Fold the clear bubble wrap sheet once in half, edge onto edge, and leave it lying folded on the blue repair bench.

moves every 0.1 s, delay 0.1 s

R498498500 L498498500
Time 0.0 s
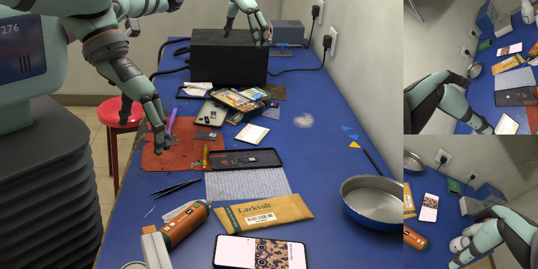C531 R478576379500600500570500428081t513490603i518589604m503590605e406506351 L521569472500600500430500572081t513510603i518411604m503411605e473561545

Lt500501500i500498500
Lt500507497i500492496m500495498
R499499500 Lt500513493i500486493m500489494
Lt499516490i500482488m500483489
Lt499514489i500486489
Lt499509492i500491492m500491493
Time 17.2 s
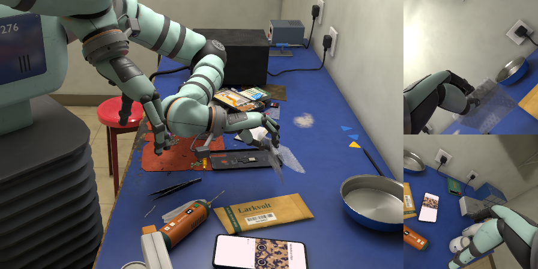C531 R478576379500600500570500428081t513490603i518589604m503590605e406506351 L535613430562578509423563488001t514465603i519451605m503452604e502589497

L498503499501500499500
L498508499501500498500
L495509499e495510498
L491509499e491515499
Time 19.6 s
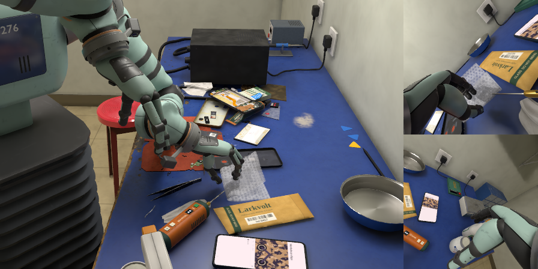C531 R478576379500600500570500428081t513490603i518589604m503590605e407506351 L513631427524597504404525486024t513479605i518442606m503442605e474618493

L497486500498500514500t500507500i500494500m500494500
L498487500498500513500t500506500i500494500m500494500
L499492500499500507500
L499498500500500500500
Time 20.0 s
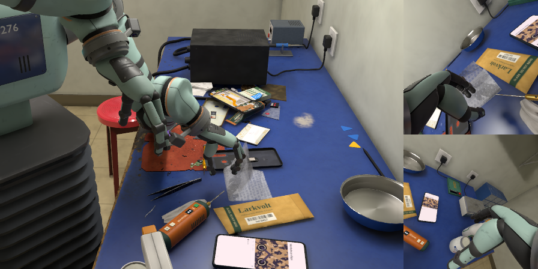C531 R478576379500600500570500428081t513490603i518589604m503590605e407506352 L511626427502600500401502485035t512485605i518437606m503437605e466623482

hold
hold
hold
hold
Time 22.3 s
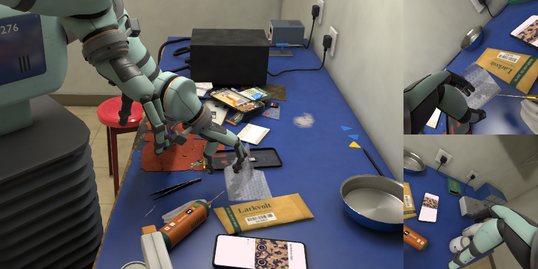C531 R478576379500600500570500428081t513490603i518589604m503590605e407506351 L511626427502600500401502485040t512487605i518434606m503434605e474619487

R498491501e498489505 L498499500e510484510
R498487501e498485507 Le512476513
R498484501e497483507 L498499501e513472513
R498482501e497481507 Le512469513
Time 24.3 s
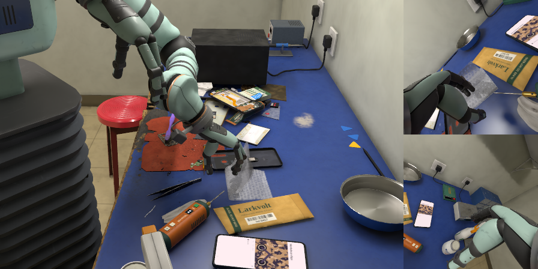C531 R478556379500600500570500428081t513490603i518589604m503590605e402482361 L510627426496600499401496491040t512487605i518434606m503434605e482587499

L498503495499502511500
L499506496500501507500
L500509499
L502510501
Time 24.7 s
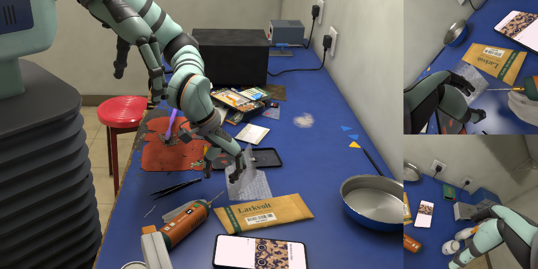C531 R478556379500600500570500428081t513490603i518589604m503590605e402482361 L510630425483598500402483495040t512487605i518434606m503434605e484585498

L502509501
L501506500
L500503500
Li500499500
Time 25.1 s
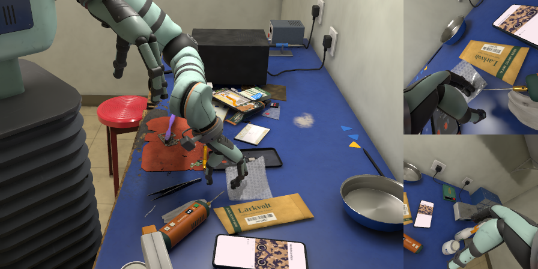C531 R478556379500600500570500428081t513490603i518589604m503590605e402482361 L511633425483599499402483495039t512487605i518436605m503435605e484585498

L498499500
L499492500i500498500
L499484500
L498481500
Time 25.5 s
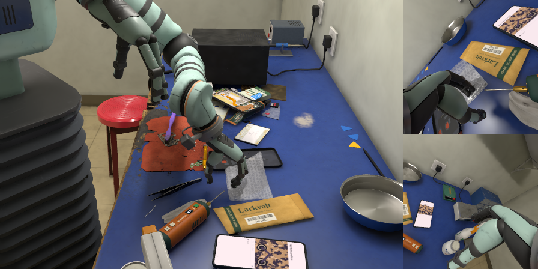C531 R478556379500600500570500428081t513490603i518589604m503590605e402482361 L511632425483598499402483495040t512487605i518434605m503434605e484585498

L496483500
L495488500e503497499
L496492500i500501500
L497495500
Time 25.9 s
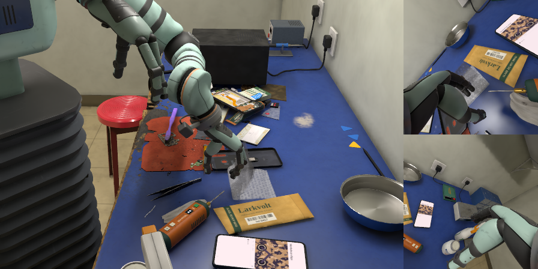C531 R478556379500600500570500428081t513490603i518589604m503590605e402482361 L510626425483598499402483495040t512487605i518434605m503434605e485584498

hold
L499498500
hold
L499499499500499499500
L500501493500498498500
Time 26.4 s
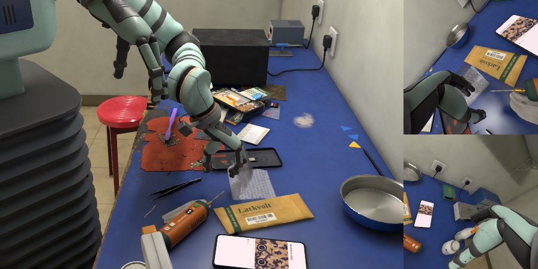C531 R478556379500600500570500428081t513490603i518589604m503590605e402482361 L509625425483598499402483495040t512487605i518435605m503434605e485584498

L502504488500497496500
L503506487500498495500
L503507490500500496500
L501508494500500497500
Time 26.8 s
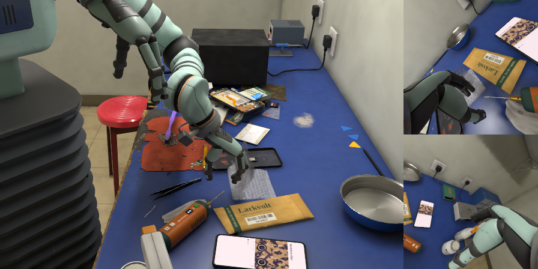C531 R478556379500600500570500428081t513490603i518589604m503590605e402482361 L511628421488599499401488492040t512487605i518435605m503434605e485586494

L501508499
L501509501
L501509501
L500506500
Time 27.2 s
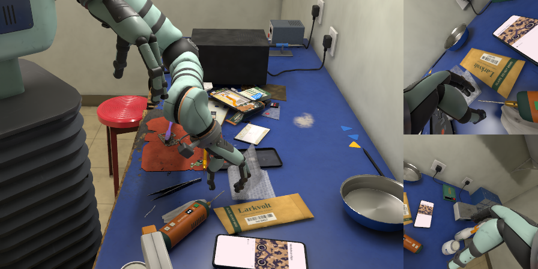C531 R478556379500600500570500428081t513490603i518589604m503590605e402482361 L512632419490599499401490492040t512487605i518435605m503434605e484587492

L499503500
Li500499500
L498499500
L498492500i500498500
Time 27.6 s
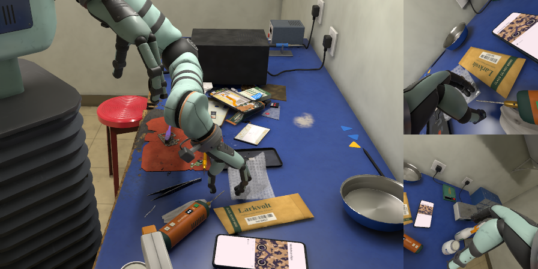C531 R478556379500600500570500428081t513490603i518589604m503590605e402482361 L512634419491600499401491492039t512487605i518435605m503435605e484587492

L498485500
L498483500e503496500
L496485500i500501500
L496490501i500501500
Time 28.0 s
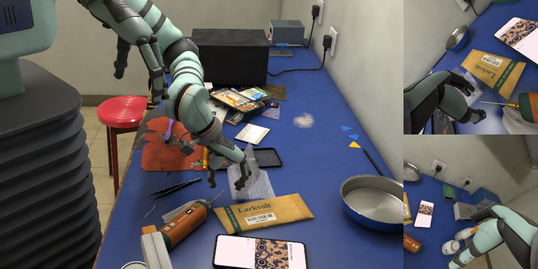C531 R478556379500600500570500428081t513490603i518589604m503590605e402482361 L512630419490600499401490492041t512487605i518434605m503434605e485586493

L496495501
L497497501
hold
hold
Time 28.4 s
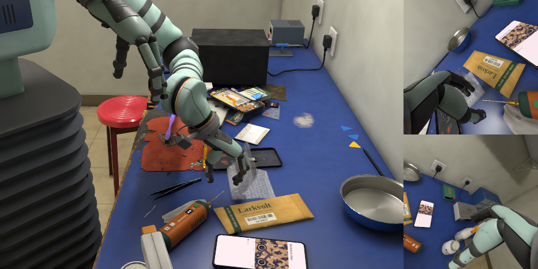C531 R478556379500600500570500428081t513490603i518589604m503590605e402481361 L511627419490599499401490492040t512487605i518434605m503434605e485586493

hold
L497499511500501500500
L495500521
L496502525
L499504524
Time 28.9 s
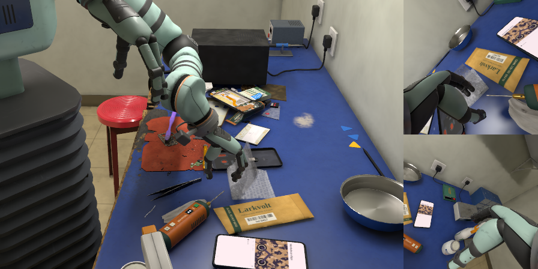C531 R478556379500600500570500428081t513490603i518589604m503590605e402481361 L510628424490599499401490493040t512487605i518434605m503434605e484585498

L501507515
L501509505
L501510500
L500509499
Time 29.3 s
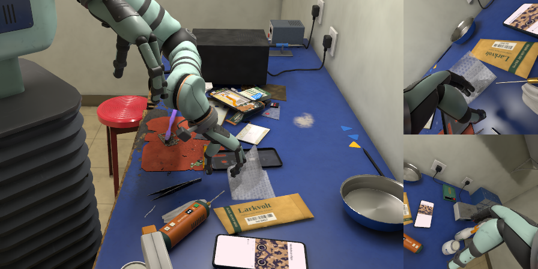C531 R478556379500600500570500428081t513490603i518589604m503590605e402481361 L511631431490599499401490493040t512487605i518434605m503434605e483584504

L500506500
L499503501
L498501500500500501500
L499500500i500499501
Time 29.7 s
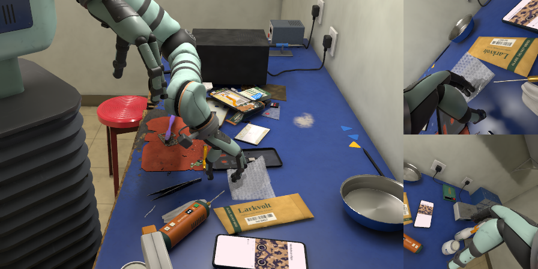C531 R478556379500600500570500428081t513490603i518589604m503590605e402481361 L511634431490600499401490493039t512487605i518435605m503435605e483584504

L499493500
L498485502i500498501e504496502
L497484510i500499500e504493510
L495489517
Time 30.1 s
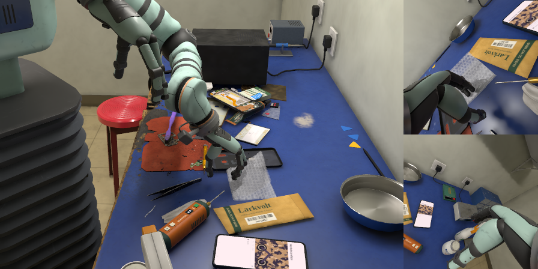C531 R478556379500600500570500428081t513490603i518589604m503590605e402482361 L511631431489599499401489493040t512487605i518434606m503434605e483584505

L496497514i500501499
L498505508
L500510503
L501511500
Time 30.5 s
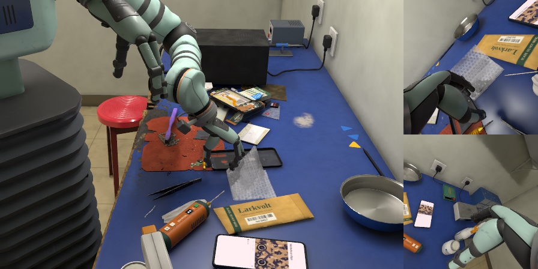C531 R478556379500600500570500428081t513490603i518589604m503590605e402482361 L510630437489599499401489493040t512487605i518435605m503434605e483582510

L501508500
L499504500
L498502500
Li500498501
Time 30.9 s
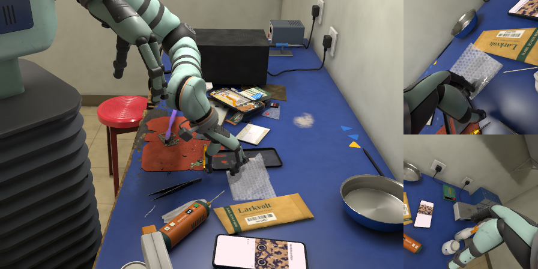C531 R478556379500600500570500428081t513490603i518589604m503590605e402482361 L511634437490599499401490493039t512487605i518436605m503435605e482582510

hold
hold
L498495500
L498487500m500498501
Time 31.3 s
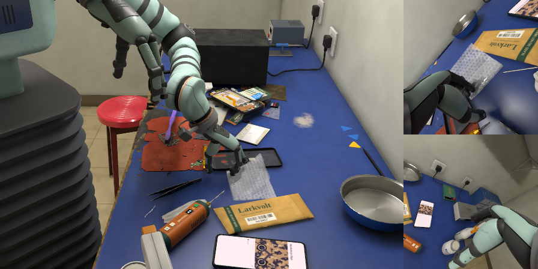C531 R478556379500600500570500428081t513490603i518589604m503590605e402482361 L511634437490599499401490493040t512487605i517435605m503435605e482582510

L499479497500498502500m500499500
L500473494500497504500e507496492
L505468492499498508500m500501500
L513467490499499512500i500501500
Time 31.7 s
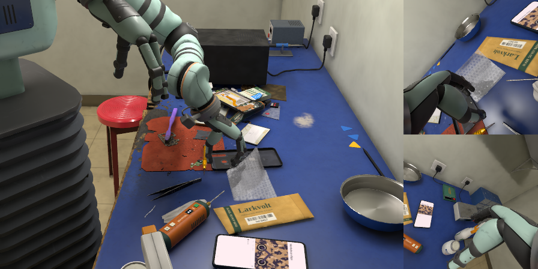C531 R478556379500600500570500428081t513490603i518589604m503590605e402482361 L511625435485599498402485490041t512487605i518434606m503434605e484581508

L522470490499500514500
L529473491499500514500
L531482493499500512500
L528492494498500511500
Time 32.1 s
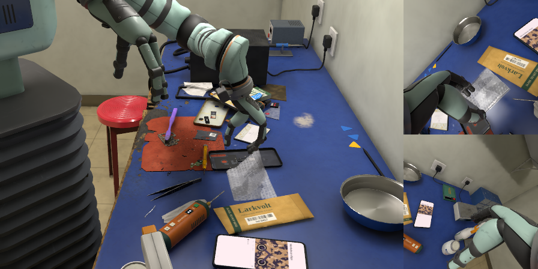C531 R478556379500600500570500428081t513490603i518589604m503590605e402481361 L521613431465594497407465490040t512487605i517435606m503435606e492575502

L519498496498500508500
L511501499499500504500
L504501500500500502500
hold
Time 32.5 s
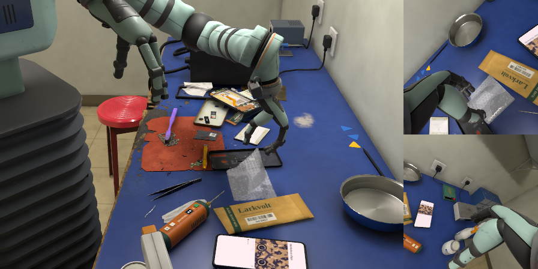C531 R478556379500600500570500428081t513490603i518589604m503590605e402481361 L529613430455589495412454491040t512487605i517435606m503435606e495573497

L499499500
hold
L500500500t500497500i500504500m500503500
L504512500t500495500i500506500m500506500
L508525500500499499500t500495500i500507500
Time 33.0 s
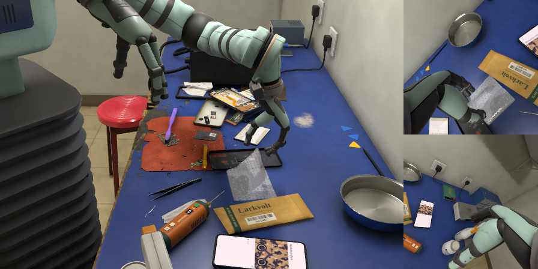C531 R478556379500600500570500428081t513490603i518589604m503590605e402481361 L530613429454589495412454491039t512487605i517435606m503435606e495573496

L505528500t500495500i500506500m500506500
L500526500t500495500m500505500
L499522500500500497500t500495500
L500519501501500494500t500497499i500503499m500502499e491512498
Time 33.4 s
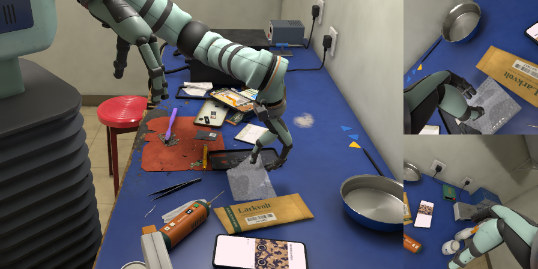C531 R478556379500600500570500428081t513490603i518589604m503590605e402481361 L532625429455589495412454490025t513481605i517443606m503443606e493577494

L500515501501500491500t500498500i500501500m500501500
L499510500501500489500m500499500
L498506500501500487500i500499500m500499500
L496504500501500487500
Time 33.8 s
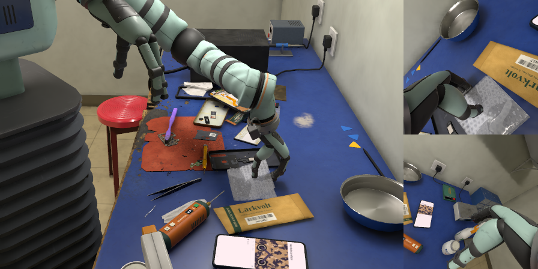C531 R478556379500600500570500428081t513490603i518589604m503590605e402481361 L533633430466594496407465490021t513477605i517445606m503444605e489582495

L496502500501500487500
L496502500502500487500t500501500i500498500
L496502500502500487500
L496501499501500489500
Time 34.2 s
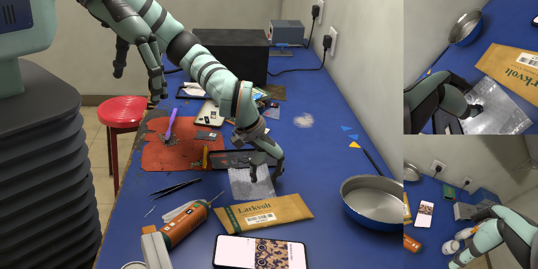C531 R478556379500600500570500428081t513490603i518589604m503590605e402482361 L533635430485599498402485489020t513477605i517445605m503444605e486584497

L497501499500500494500i501497501
L498501500500500498500
Li500499500
hold
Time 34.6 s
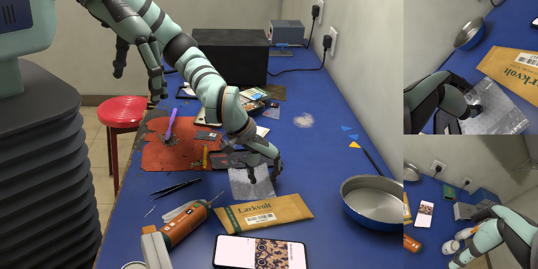C531 R478556379500600500570500428081t513490603i518589604m503590605e402482361 L532635429496600499401496489021t512477604i518443606m503444605e484585498

Lt501504500i500498500m500497500
L498501501t501505500
L496501501t502506500i500498500
L495501500501499499500t502509501i500495500m500496500
L495501500t501509501
L495501500500500499500t501513501i500492500m500492501
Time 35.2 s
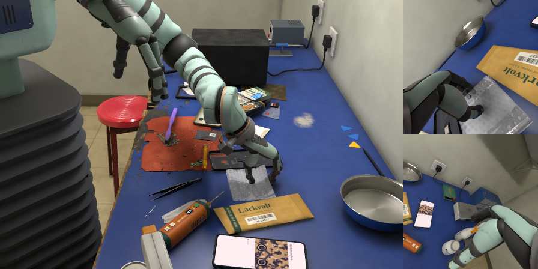C531 R478556379500600500570500428081t513490603i518589604m503590605e402482361 L532635429496600499401496489025t513478604i518442605m503441605e484586498

L495501500t500512500m500496500
Lt500510500i500498500
Lt500507500
Lt500504500
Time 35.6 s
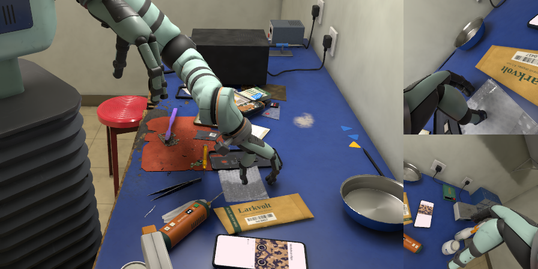C531 R478556379500600500570500428081t513490603i518589604m503590605e402482361 L530635429497600499401497489043t513490604i518434605m503435605e483586498

Lt500502501i500501500
Lt500499501
L503500501t500492500i500503500m500502500
L508500502t500495500i499500500m500499500
L510501502i500502500m500501500
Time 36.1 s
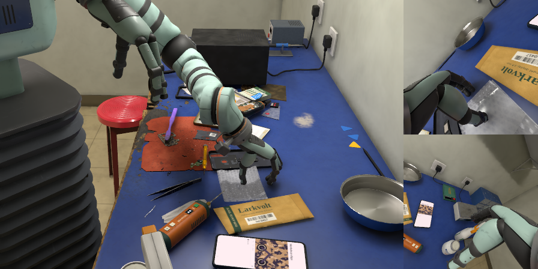C531 R478556379500600500570500428081t513490603i518589604m503590605e402482361 L531635429497600499401497489044t513491605i518436605m503435605e484586498

L510500502500500501500t500497500i500499500m500499500
L508496502500500507500
L505493501499500514500t500497500i500501500m500502500
L502492500498500517500m500501500
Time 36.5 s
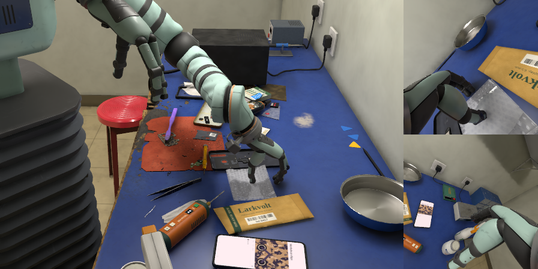C531 R478556379500600500570500428081t513490603i518589604m503590605e402482361 L535635430492600499401492489040t513488604i518436605m503435605e486584497

L500493500498500516500t500494500i500505500m500502500
L498495500498500512500t500495500m500504500
L497497500499500509500t500495500i500505500m500505500
L497498500500500506500t500496500i500504500m500505500
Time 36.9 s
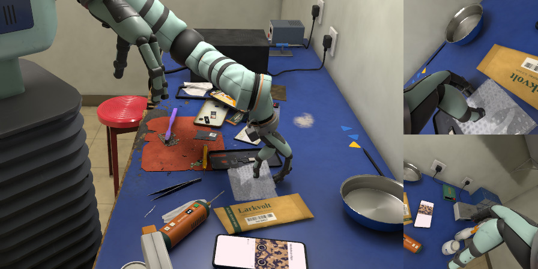C531 R478556379500600500570500428081t513490603i518589604m503590605e402481361 L535633430470595496405469489032t513483604i518440605m503438605e489582495

L497499500500500504500t500496500i500503500m500504500
L496500500t500499500i500501500m501500500
L495501500t500495499i500504499m500501500e501499501
L494502500500500495500t500499500i500501500
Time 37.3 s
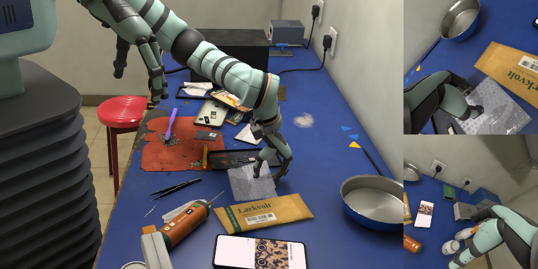C531 R478556379500600500570500428081t513490603i518589604m503590605e402481361 L534633430463593496408463489024t513479605i518444605m504443605e489582494

L495503500501500489500t500496499i500503499
L495503499502500486500t500493498i500504499m500503499
L495503499502500485500
L496503500501500487500m500501500
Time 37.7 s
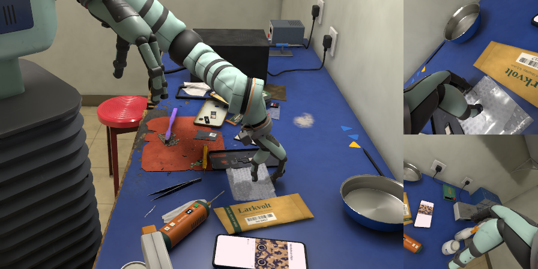C531 R478556379500600500570500428081t513490603i518589604m503590605e402482361 L533635430476597497404476489016t513475604i518447604m503445604e487583496

L497502500501500490500t500499500
L497501500501500494500t500501501i500499501
L498501500500500498500t500502501i500498501m500499501
Lt500503501
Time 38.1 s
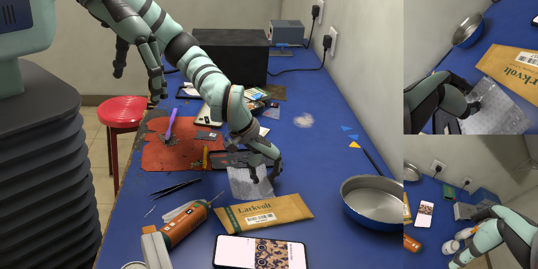C531 R478556379500600500570500428081t513490603i518589604m503590605e402482361 L532635430491600499401491489011t513471603i518450604m503447604e485585497

hold
Lt500503501m500499501
L498501500t500504501i500497501m500498501
L497501500t500506501i500494501m500497501
L496501500500500499500t500509501i500491501m500493501
L495501500t500507501i500493501m500496501
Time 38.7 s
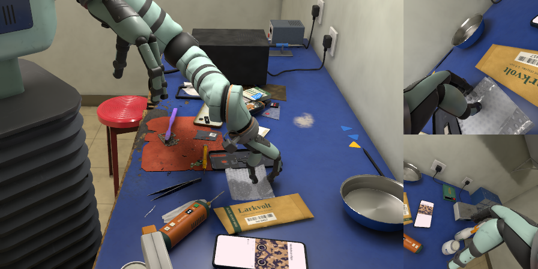C531 R478556379500600500570500428081t513490603i518589604m503590605e402482361 L532635429492600499401492489015t513474603i517448604m503445604e485585498

L495502500t500511501i500489501m500491501
L496502500501500499500t500511501i500489501m500492501
Lt500510501i501489501m500492501
Lt500508501i501490501m500494501
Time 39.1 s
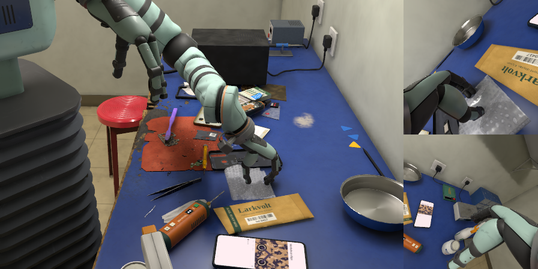C531 R478556379500600500570500428081t513490603i518589604m503590605e402482361 L531635429494600499401494489031t513483604i517440605m503439605e484585498

L499502500500500501500m500495501
Li501492500
Lt500502500
Lt500494499i500501500m500500501
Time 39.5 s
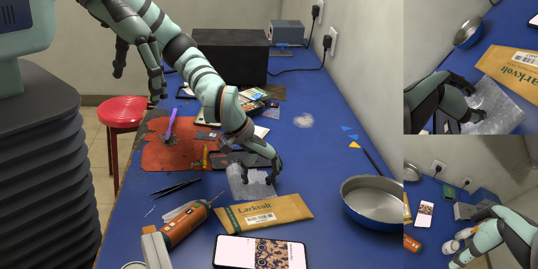C531 R478556379500600500570500428081t513490603i518589604m503590605e402482361 L531635429493600499401493489040t513488605i518436605m504435605e484585498

L499501501501500496500t500489499i500506500m500502500
L499498501501500488500t500489499i499507500m500502500
L500496501501500484500
L500496501502500485500m500502500
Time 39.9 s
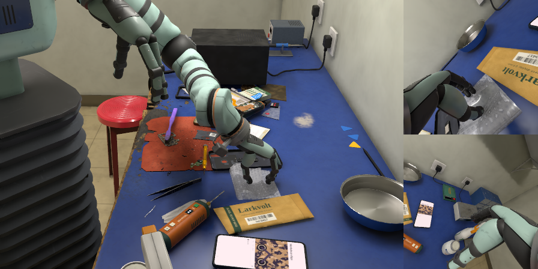C531 R478556379500600500570500428081t513490603i518589604m503590605e402482361 L531634429505600500401505489027t513479604i518441605m504437605e483586498

L501494500502500489500t500499500
L501490500501500494500t500503500i500499500
L501484500500500500500t500508500i501494500m500497500
L500479501499500507500t500505501i501496501m500499501e507493500
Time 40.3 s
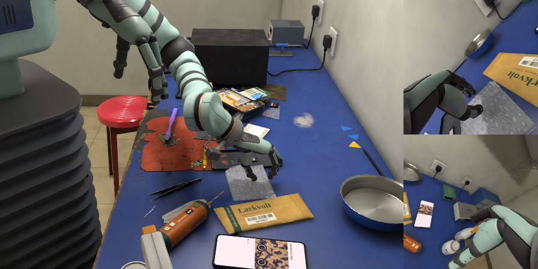C531 R478556379500600500570500428081t513490603i518589604m503590605e402482361 L532631429518598502402518489026t513478604i517442605m504439605e482587499

L500480501499500510500t500507500i500494500m500496500
L499485500499500509500t500505500i500496500
L498491499499500506500t500504500
L498495499500500503500
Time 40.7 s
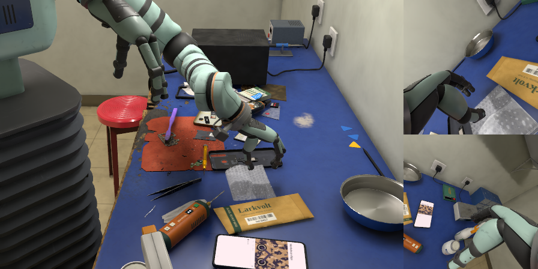C531 R478556379500600500570500428081t513490603i518589604m503590605e402481361 L532625430505600500401505489039t513486604i518435605m504435605e484585499

hold
hold
L499496501
L497485502t500506500i500494500m500494500
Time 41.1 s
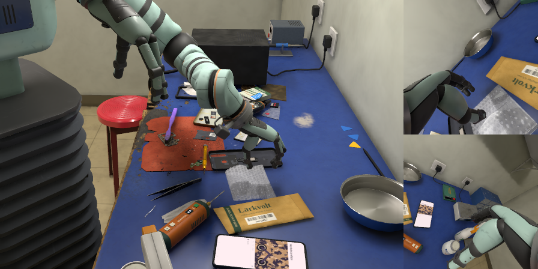C531 R478556379500600500570500428081t513490603i518589604m503590605e402481361 L532624429503600501401503489040t512487604i518434605m504434605e484585498

L495472502t500512500i500488500m500489500
L491463504t500516500i500484500m500484500
L486458506t500517499i500484499m500483500e499502498
L480458510t500513499i500489499m500487500e495506497
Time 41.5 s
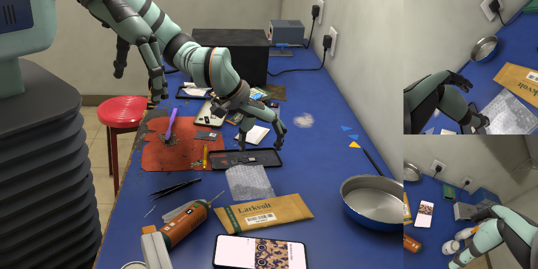C531 R478556379500600500570500428081t513490603i518589604m503590605e402481361 L529612431503600500401503489068t512500605i518420605m503421605e484585499

L475461512i500493499e487513493
L474467513e480518487
L475474512500500500500e471525477
L482481507499500499500e456533458
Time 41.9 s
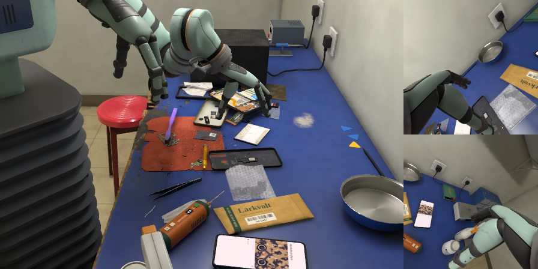C531 R478556379500600500570500428081t513490603i518589604m503590605e402481361 L519596436504600500401504489081t512510603i518410604m503411605e478590496

L488490506501499500500e446531446
L492497505e463517462
hold
L498499501
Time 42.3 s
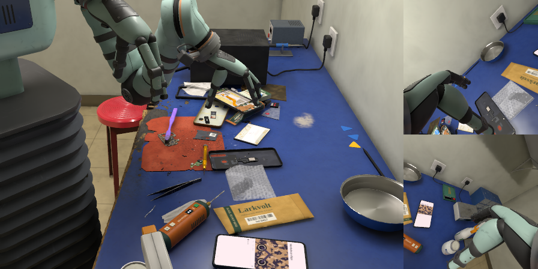C531 R478556379500600500570500428081t513490603i518589604m503590605e402481361 L515593438503600500401503489081t512510603i518410604m503411605e460602479

hold
hold
hold
hold
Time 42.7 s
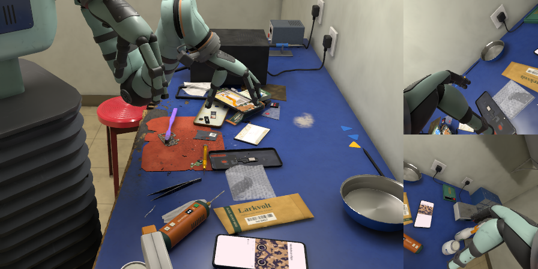C531 R478556379500600500570500428081t513490603i518589604m503590605e402482361 L515593439503600500401503489081t512510603i518410604m503411605e460602478

hold
hold
hold
hold
